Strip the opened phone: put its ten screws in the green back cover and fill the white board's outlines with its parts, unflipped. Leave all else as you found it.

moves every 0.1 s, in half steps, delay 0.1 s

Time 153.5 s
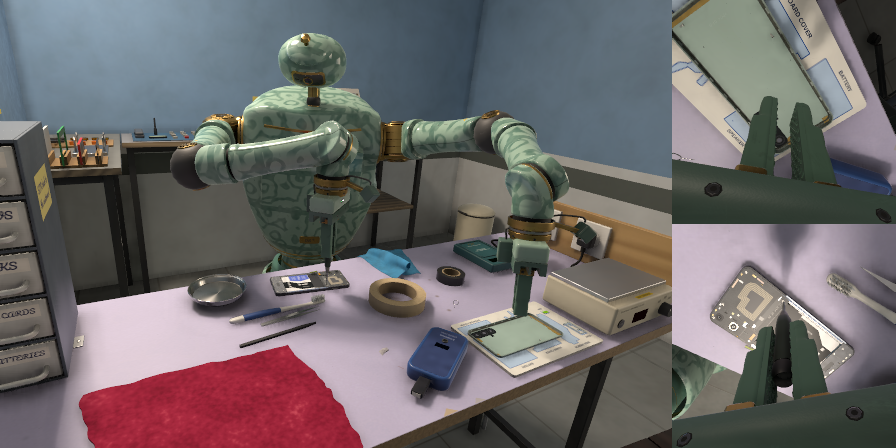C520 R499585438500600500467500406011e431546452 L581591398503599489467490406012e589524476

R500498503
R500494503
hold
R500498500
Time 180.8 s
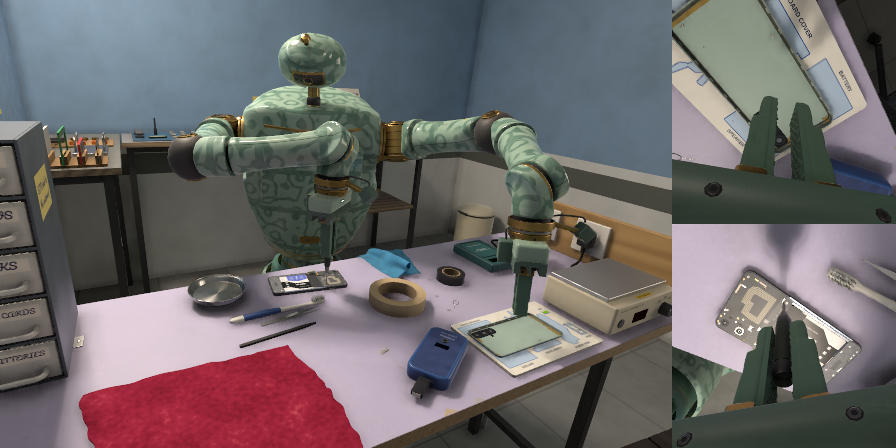C520 R499585438499600500460500408011e430541452 L581591398503599489467490406012e589524476

R499496501500500500500
hold
R501502501
hold
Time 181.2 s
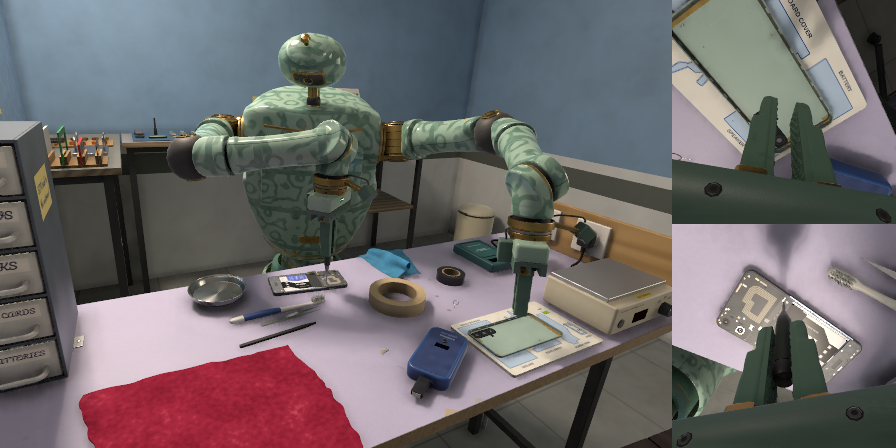C520 R499585438500600500460500408011e430541452 L581591398503599489467490406012e589524476

hold
R499500501
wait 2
R500496500
R500494500
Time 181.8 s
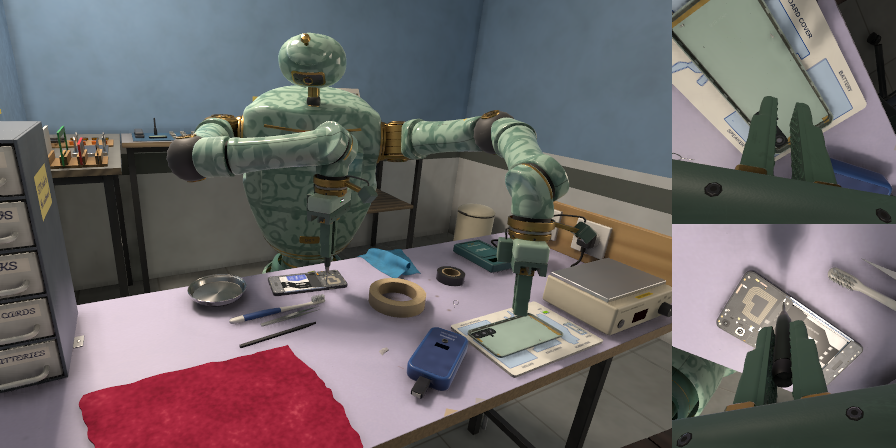C520 R499585438500600500460500408011e430541452 L581591398503599489467490406012e589524476

hold
R500498503
R500502503
hold
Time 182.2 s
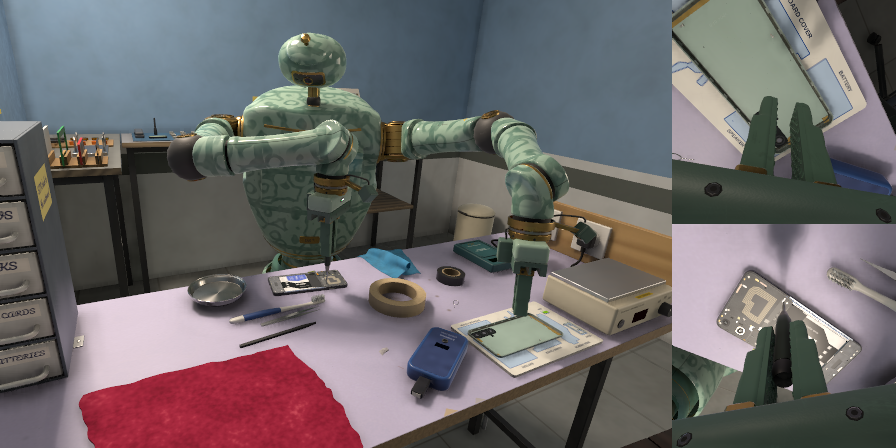C520 R499585438500600500460500408011e430541452 L581591398503599489467490406012e589524476

R500502500
hold
hold
hold
R499500501500484500500
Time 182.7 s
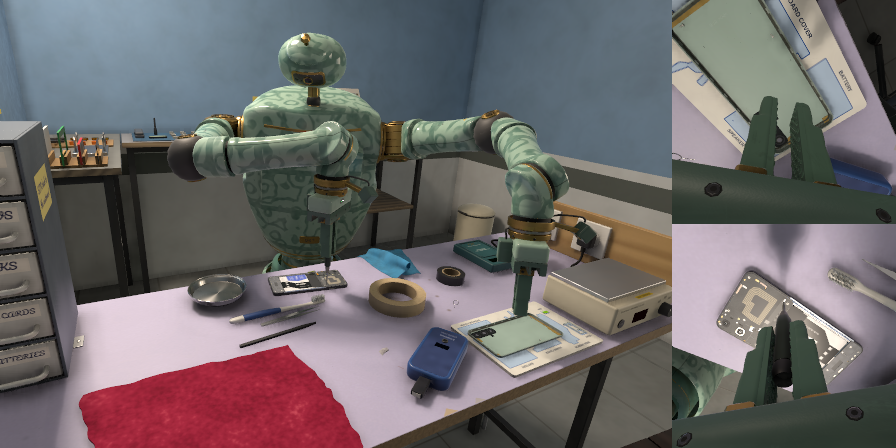C520 R499585438500600500460500408011e430541452 L581591398503599489467490406012e589524476

R499502501500464500500
R499502501500444500500
R501502501499426501500
R500502500500410503500
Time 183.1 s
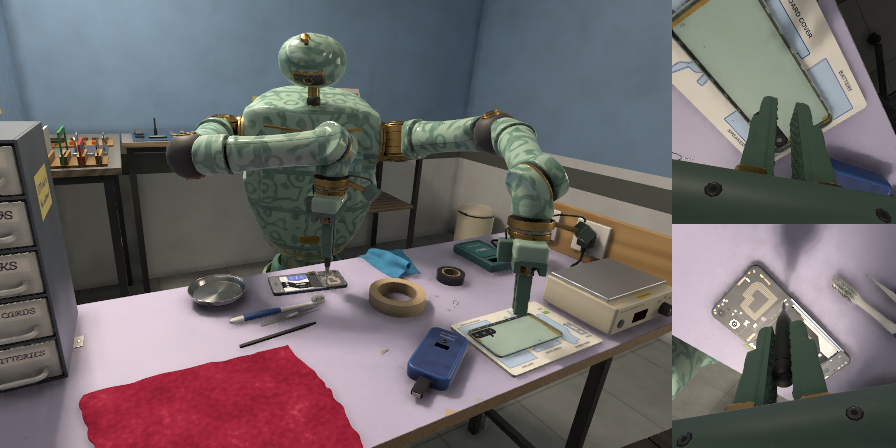C520 R499585438501600500483500401011e429540452 L581591398503599489467490406012e589524476

R499502501500400503500
R499502501501394501500
R499502501501394501500
R499502501500394503500
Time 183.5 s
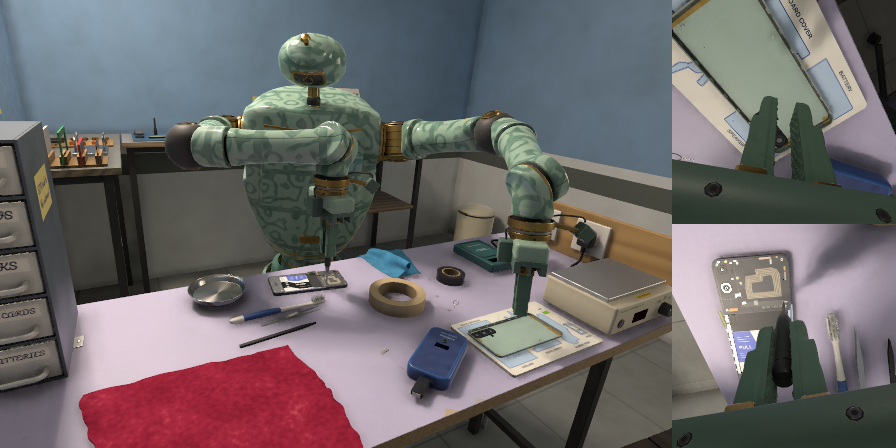C520 R500585438500600500553500415011e429535452 L581591398503599489467490406012e589524476

R499502501499392501500e499488501
R499502501500394500500
R499504501501394501500
R499504501500394503500
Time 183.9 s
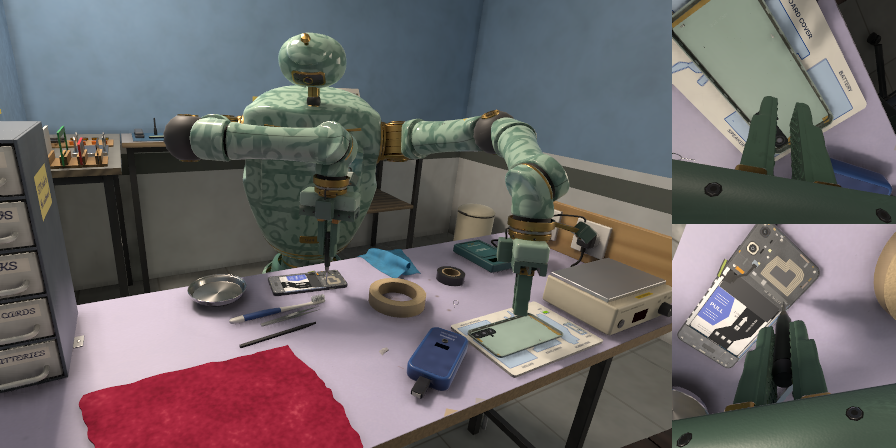C520 R500585438501600500598499479011e429531452 L581591398503599489467490406012e589524476

R500504500500392503500
R499504501500392503500
R499504501500394503500
R499504501501394501500
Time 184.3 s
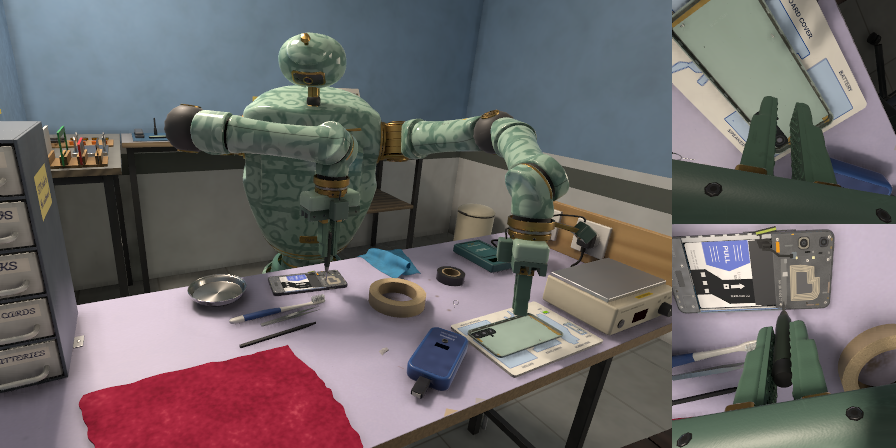C520 R500585438500600500583500556011e429527453 L581591398503599489467490406012e589524476

R499504501501394501500
R499504501500392500500
R499504501499392501500
R499504501500392503500
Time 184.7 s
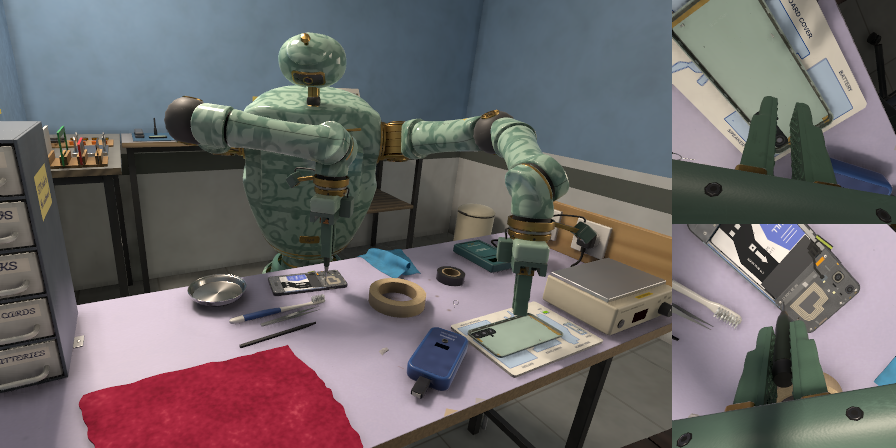C520 R500585438501600500517500599011e429523454 L581591398503599489467490406012e589524476

R500504500500394503500
R500504500501394501500
R497504500501394501500
R497504500500394503500
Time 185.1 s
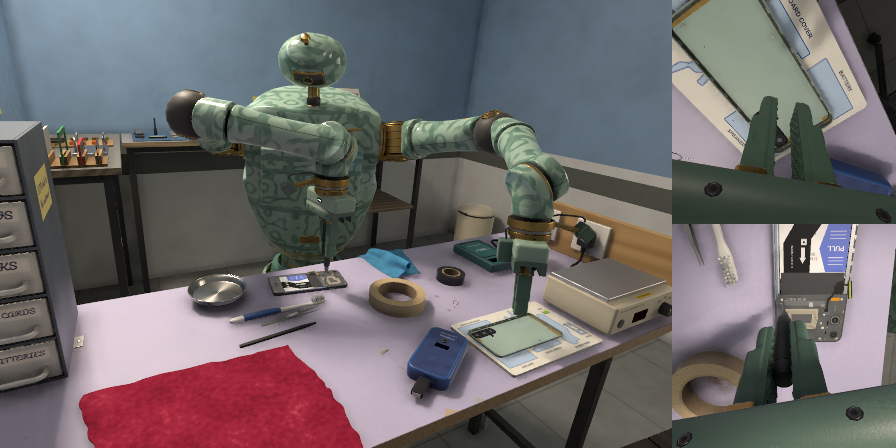C520 R500585438500600500441500581011e430520454 L581591398503599489467490406012e589524476

R499504501500392503500
R500504500501394501500
R500504500501394501500
R500504500501394501500
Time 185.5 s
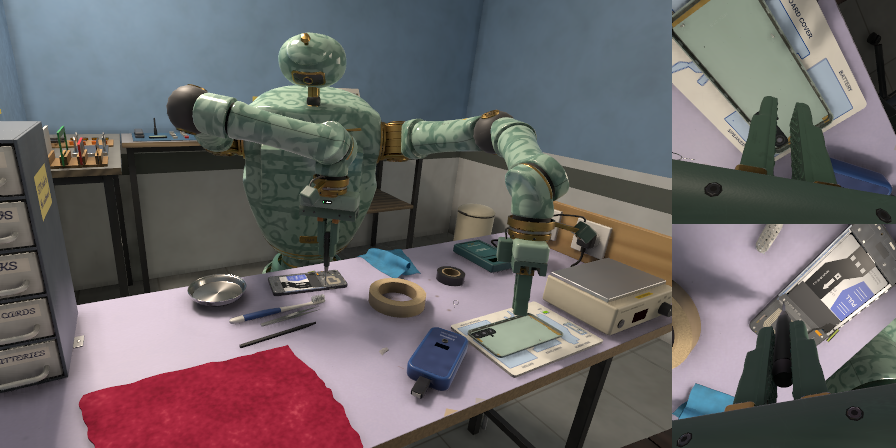C520 R500585438500600500401500514011e430518455 L581591398503599489467490406012e589524476

R499504501499400501500
R499504501499438501500
R499504501500476500500
hold
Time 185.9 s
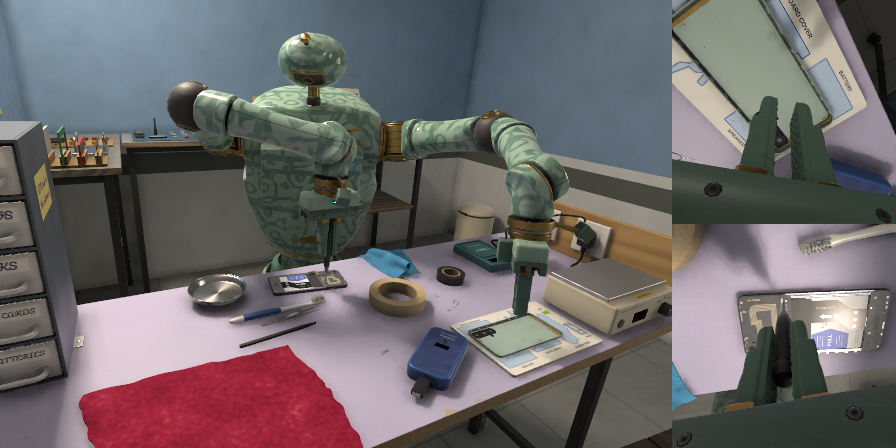C520 R500585438500600499413500450011e431517456 L581591398503599489467490406012e589524476

hold
R501498501
R503494500501504501500
R503490500500514500500
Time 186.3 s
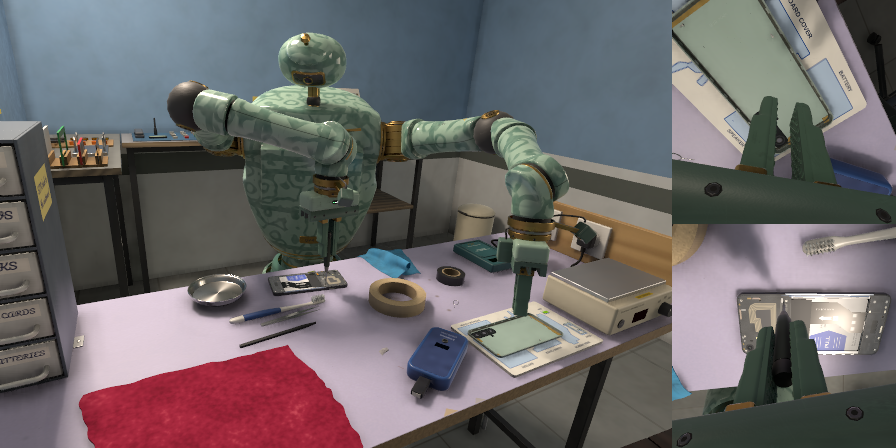C520 R500585438500600500414500448011e431517455 L581591398503599489467490406012e589524476

R501490501500530500500e501504499
R500492503500564500500
R500496503499596499500
R500496503499610499500
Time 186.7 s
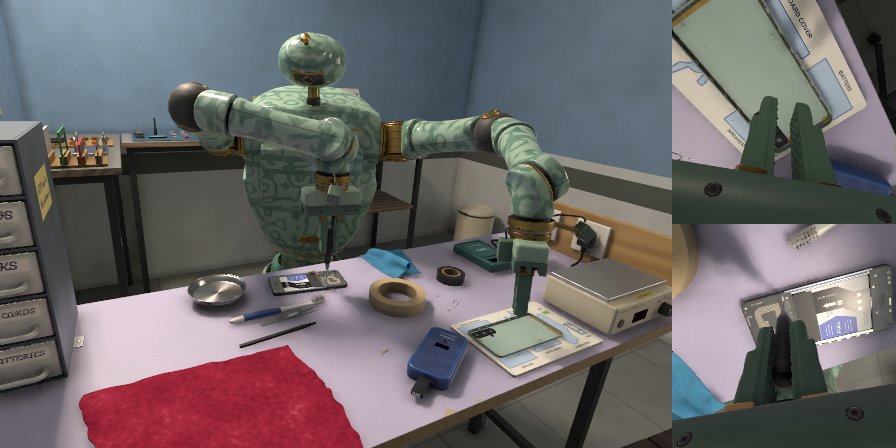C520 R500583438500600500402500482011e431517455 L581591398503599489467490406012e589524476

R499498501499612499500
R500500500499612499500
R500500500499612499500
R501498501499612499500
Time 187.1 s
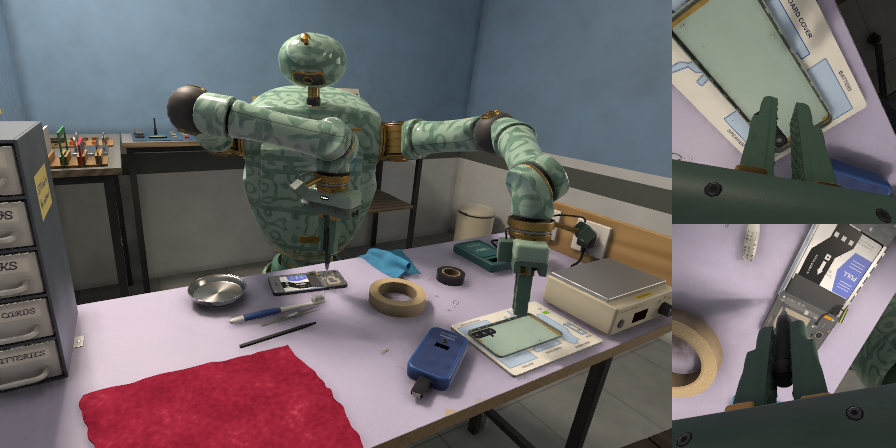C520 R500583438500600500422500562011e430519455 L581591398503599489467490406012e589524476

R500498503499612499500
R500498503499612499500
R500498500499612499500
R500498500499612499500
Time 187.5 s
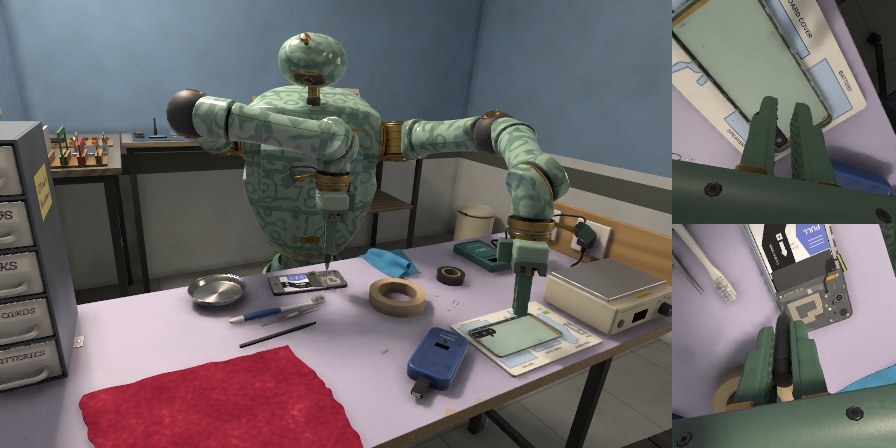C520 R500583439500600500495500600011e430520454 L581591398503599489467490406012e589524476

R500498500499612499500e496518496
R500500503500612497500
R500500503499614499500
R500498503499612499500
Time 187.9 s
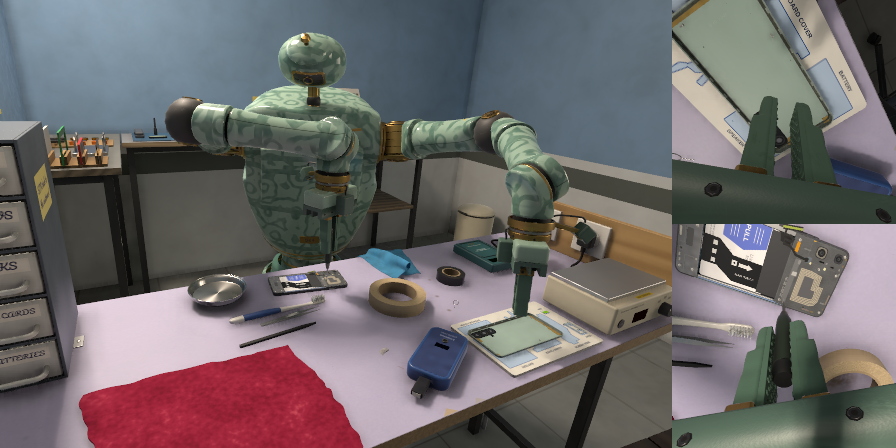C520 R500583438500600500572500569011e430524454 L581591398503599489467490406012e589524476

R501498501499612499500
R500500500500612500500
R500500500500612500500
R500498500499612499500
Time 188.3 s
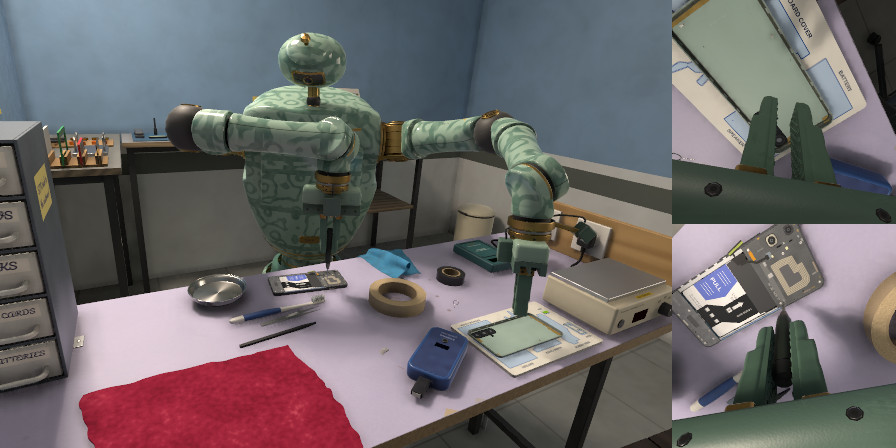C520 R500583438500600500600500491011e430527453 L581591398503599489467490406012e589524476

R500498503499612499500
R500498503499612499500e497526497
R501498501499612499500
R499500501500612497500
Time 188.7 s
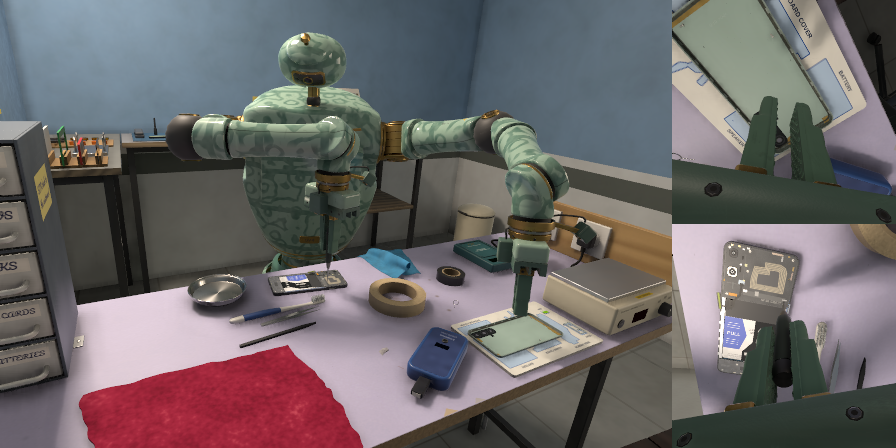C520 R500583438500600500559500419011e430531452 L581591398503599489467490406012e589524476

R499500501500612497500
R499498501499612499500
R501498501500604500500
R501498501500566500500
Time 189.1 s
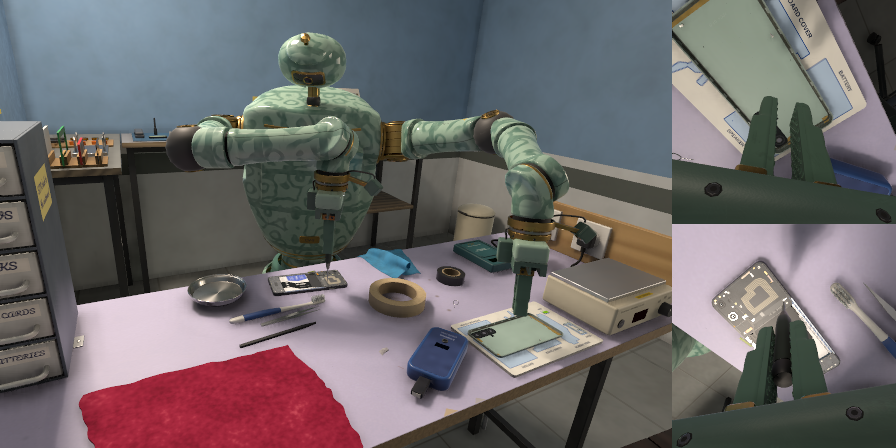C520 R500583438500600500479500402011e430536452 L581591398503599489467490406012e589524476

hold
hold
hold
R499504501
R496510501
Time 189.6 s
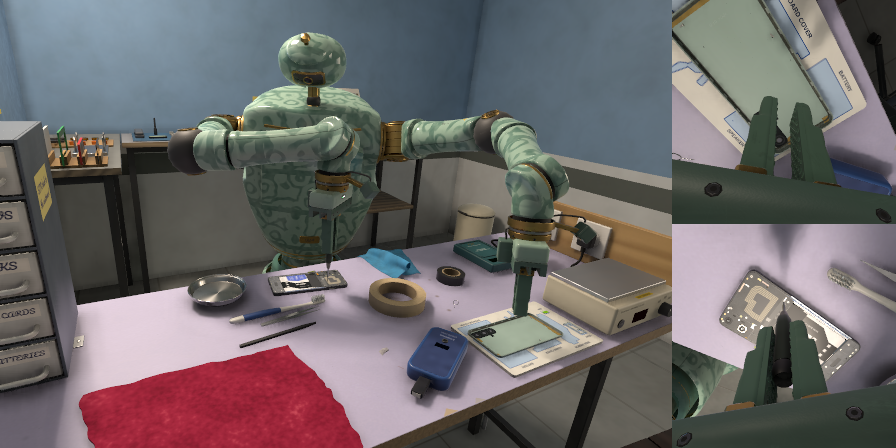C520 R500583438500600500461500408011e430538452 L581591398503599489467490406012e589524476

R496510501
R499506501
hold
R501500501
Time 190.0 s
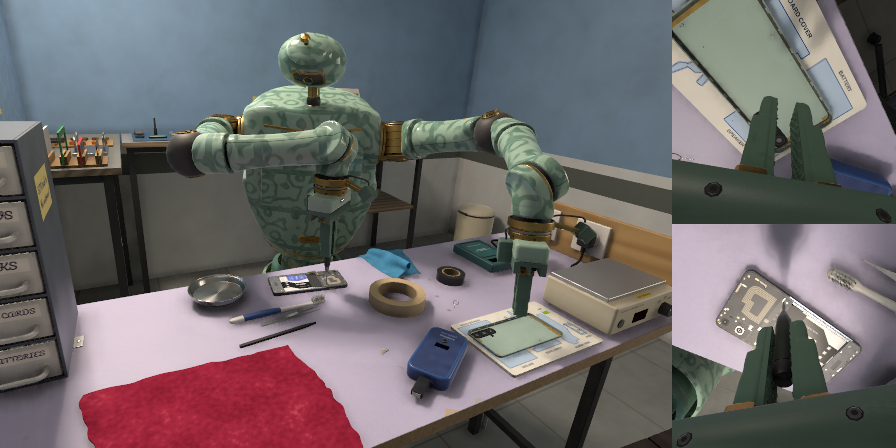C520 R499585438500600500461500408011e430539452 L581591398503599489467490406012e589524476

hold
hold
R499496501
R499494501
hold
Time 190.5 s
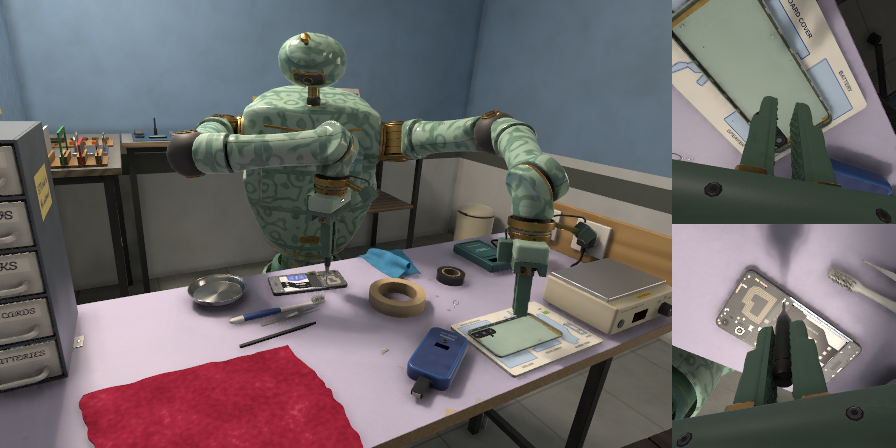C520 R499585438500600500461500408011e430539452 L581591398503599489467490406012e589524476

R501498501
R501502501
R500504503
R499502501
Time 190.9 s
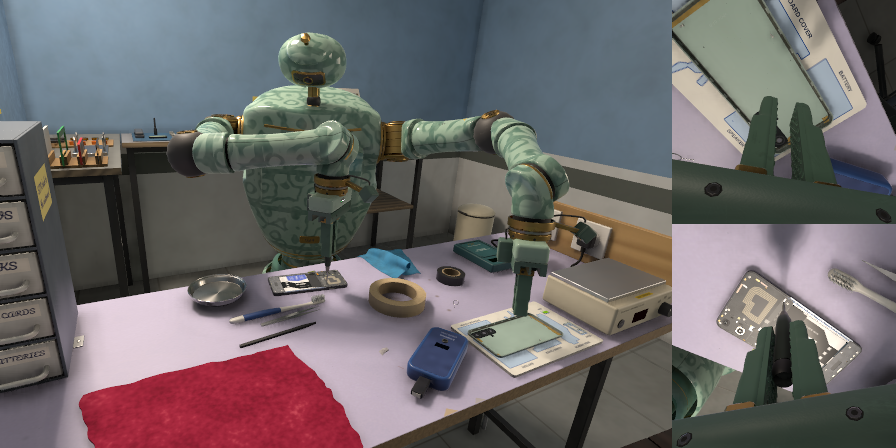C520 R500585438500600500461500408011e430539452 L581591398503599489467490406012e589524476

hold
hold
R500500500500484500500
R500502500500464500500
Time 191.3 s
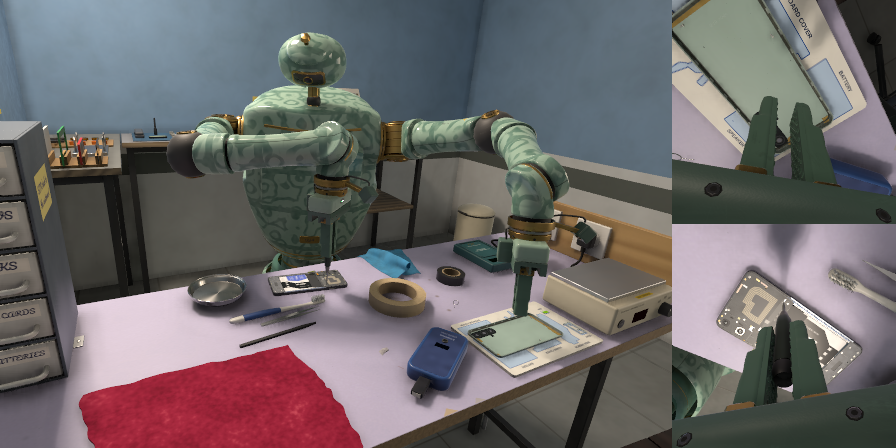C520 R500585438500600500462500407011e430539452 L581591398503599489467490406012e589524476

R499502501500444500500
R499502501499428501500
R499502501500412503500
R499502501500400503500
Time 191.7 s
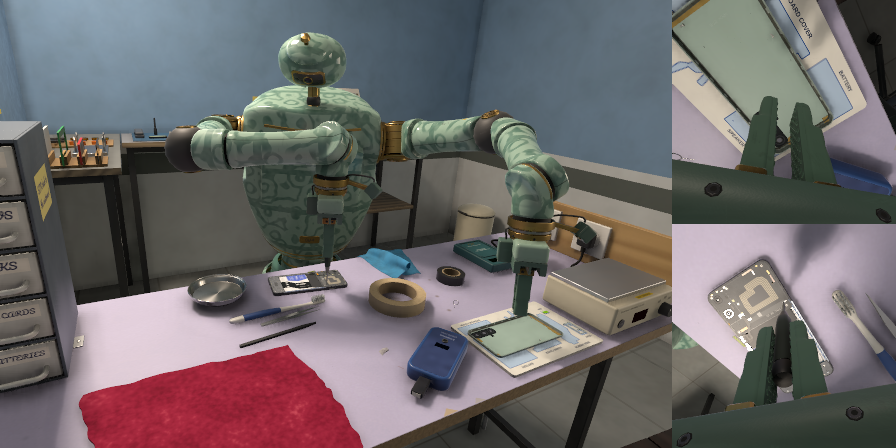C520 R500585438500600500508500400011e429537452 L581591398503599489467490406012e589524476

R500502503501394501500
R500502503501392501500
R499502501500392503500
R499502501499392501500
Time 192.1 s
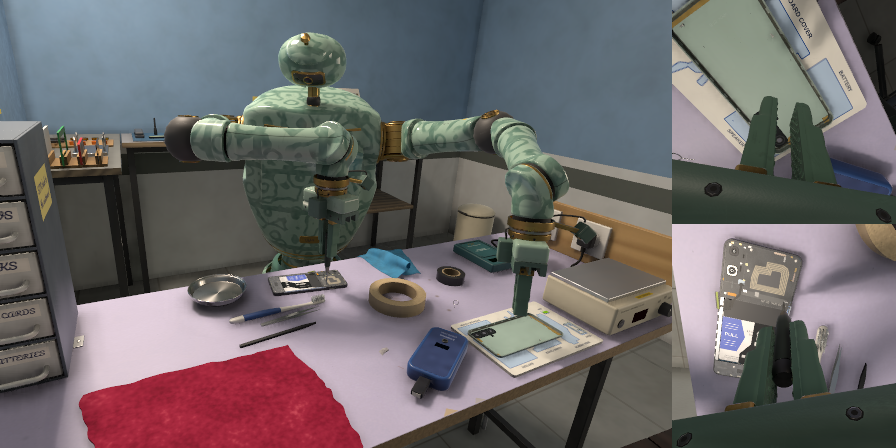C520 R500585438500600500577500436011e429532452 L581591398503599489467490406012e589524476

R499504501500392500500e499490501
R499504501501394501500
R499504501500394503500
R500504503500394503500
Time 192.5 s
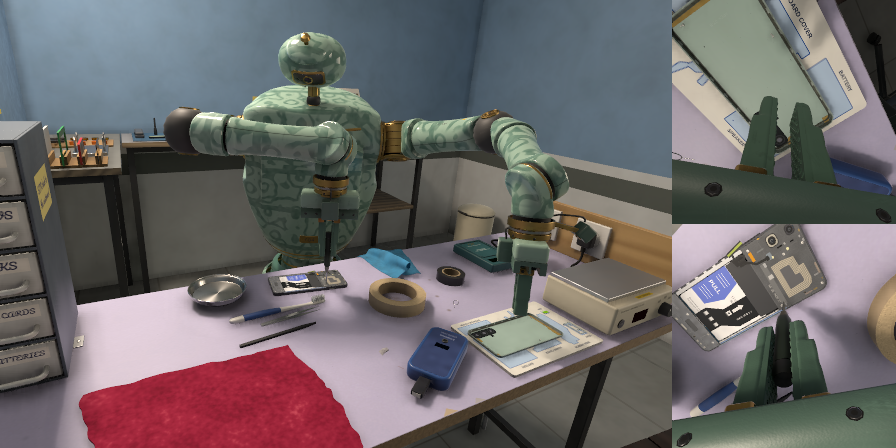C520 R500585438501600500599499511011e429528453 L581591398503599489467490406012e589524476

R499504501500392503500
R499504501501392501500
R499504501501394501500
R499504501500394503500
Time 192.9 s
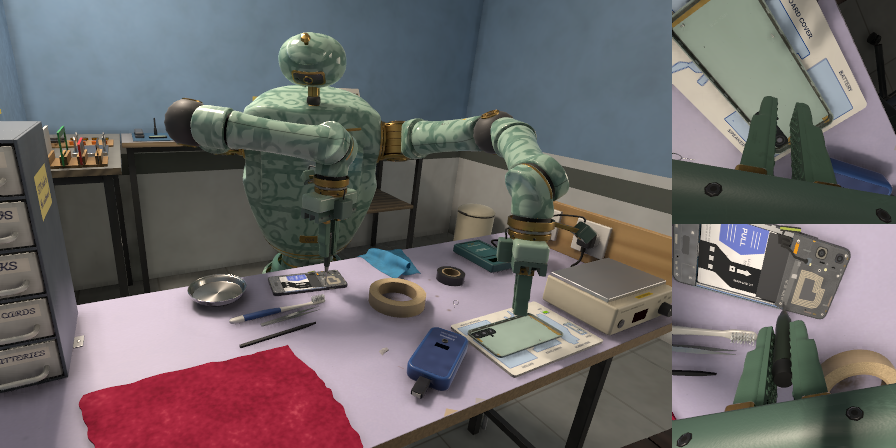C520 R500585438500600500561500579011e429525453 L581591398503599489467490406012e589524476

R499504501500392503500
R499504501501392501500
R499504501501392501500
R499504501501394501500
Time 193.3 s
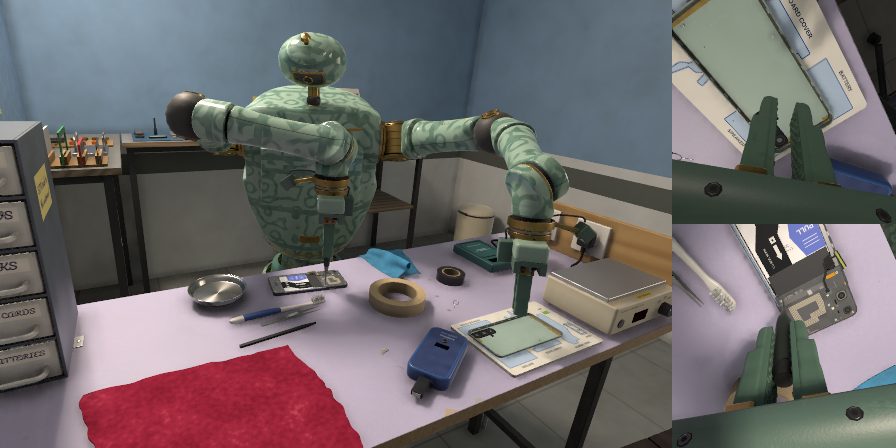C520 R500585438500600500485500599011e430521454 L581591398503599489467490406012e589524476

R499504501501394501500
R500504500500392500500
R500504500500392500500
R499504501500392503500
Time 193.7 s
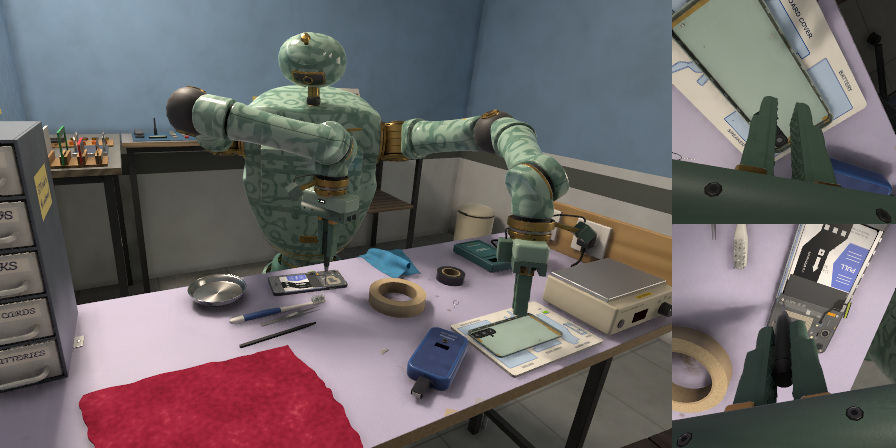C520 R500585438501600500418500558011e430519455 L581591398503599489467490406012e589524476

R499504501500394503500
R499504501501394501500
R499504501501392501500
R500504500500400503500
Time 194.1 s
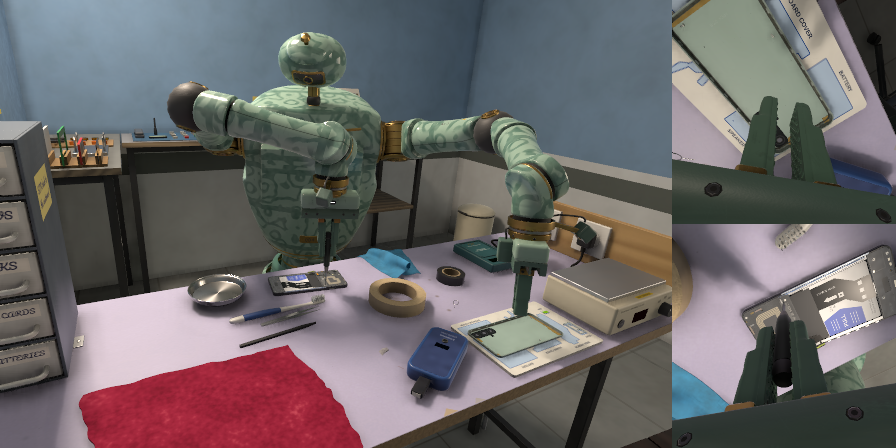C520 R499585438500600500402500481011e431517455 L581591398503599489467490406012e589524476

R500504500499438501500
R499504501500478500500
hold
hold
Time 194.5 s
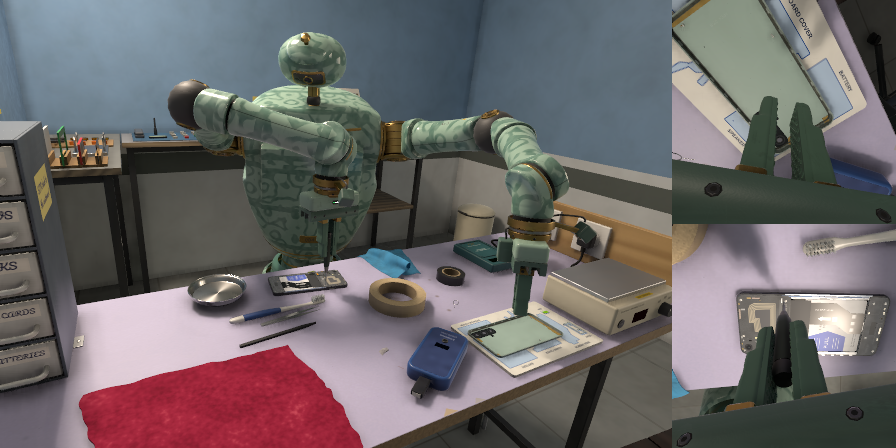C520 R499585438500600500416500446011e431516456 L581591398503599489467490406012e589524476

hold
R491494505
R483484511e482494501
R480484513e476496500
R480494513
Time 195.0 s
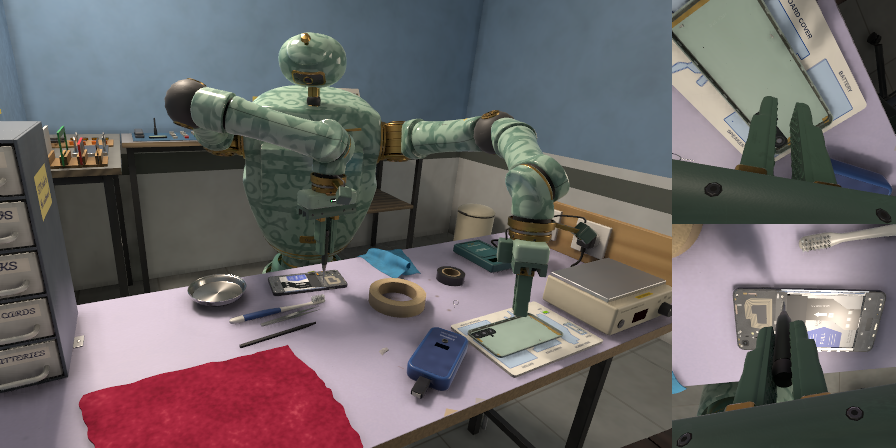C520 R498584439500600500416500446011e429516456 L581591398503599489467490406012e589524476

R487498509
hold
hold
hold
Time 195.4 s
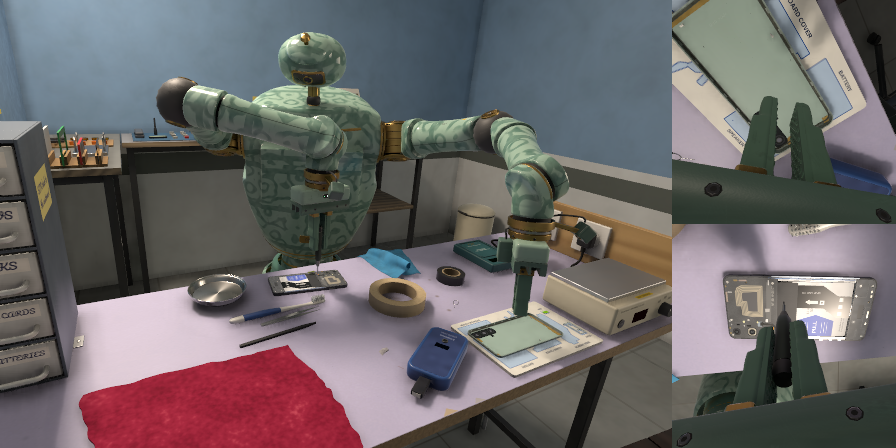C520 R495583441500600500416500446011e426515456 L581591398503599489467490406012e589524476

R500498500500530500500
R501498499500564500500
R503496500499590499500
R503496500499604499500
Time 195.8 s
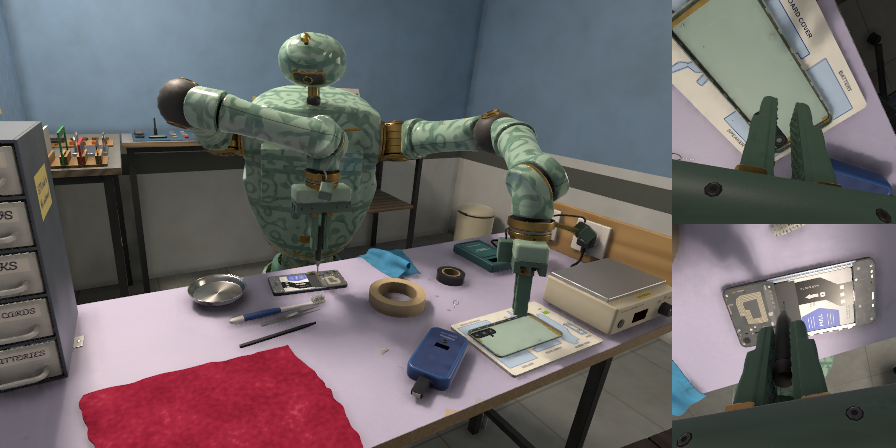C520 R495583441500600500403500476011e426516456 L581591398503599489467490406012e589524476

R504496499499610499500
R504496499499612499500
R504496499499612499500
R503498500499612499500
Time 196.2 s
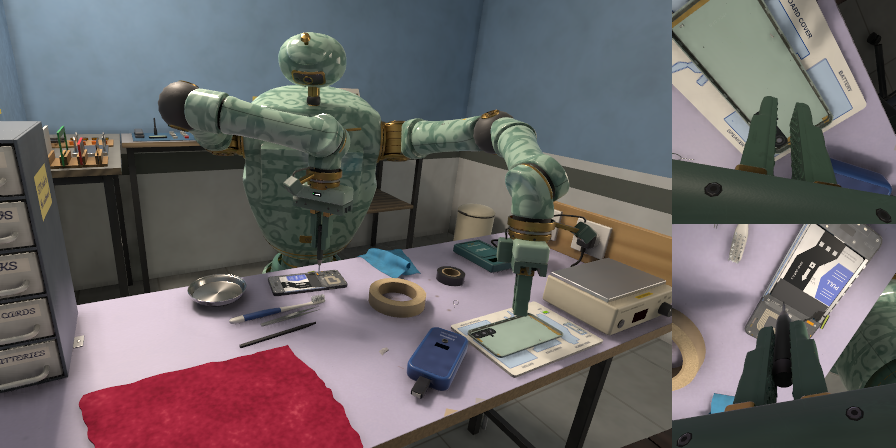C520 R496582440500600500417500556011e426517455 L581591398503599489467490406012e589524476

R503498500499614499500
R503498497499614499500
R503498497499612499500
R501500499499612499500
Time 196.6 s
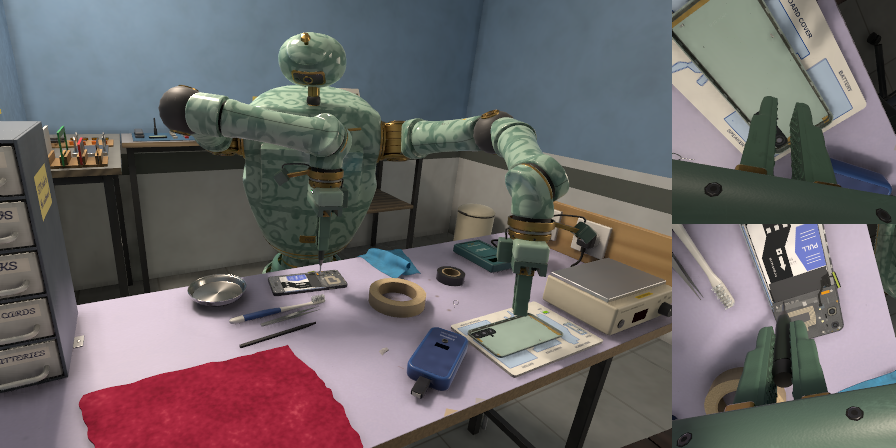C520 R497582439500600500488500599011e427519455 L581591398503599489467490406012e589524476

R503498497499612499500
R503498497499614499500
R503498500499614499500
R503498500499612499500
